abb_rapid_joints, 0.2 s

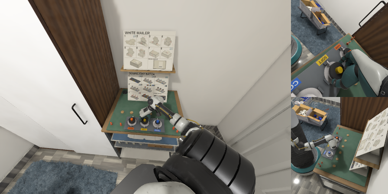R joints 5 40 89 72 -76 -62, 407 -380 55, -1 0 -100, 53 85 -1, 36, tips 14 11 125, 15 80 125, 6 44 71, -10 41 63, -21 40 56. Torso joints 444. Base. Head -43 42. Camera 52 -63 754, 54 -50 -67, -68 -73 0
MoveAbsJ [4.8,40.5,88.8,72.1,-75.5,-61.5], vmax, fine, tool0;
g_MoveTo 35.5;
Set_thumb [13.9,11.3,124.5];
Set_index [15.1,79.7,125.3];
Set_middle [6.3,43.9,71.2];
Set_ring [-9.7,40.6,63.0];
Set_little [-21.2,39.6,56.5];
Set_torso [444.0];
Set_base [0.0,0.0,0.0];
Set_head [-42.9,41.9];

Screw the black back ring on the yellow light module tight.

MoveAbsJ [-5.0,41.1,98.9,59.5,-59.4,-32.4], vmax, fine, tool0;
g_MoveTo 20.8;
Set_thumb [16.2,25.2,123.5];
Set_index [16.3,63.8,123.5];
Set_middle [6.3,43.9,69.1];
Set_ring [-9.8,40.6,60.8];
Set_little [-20.2,40.1,55.3];
Set_base [0.1,-0.1,0.0];
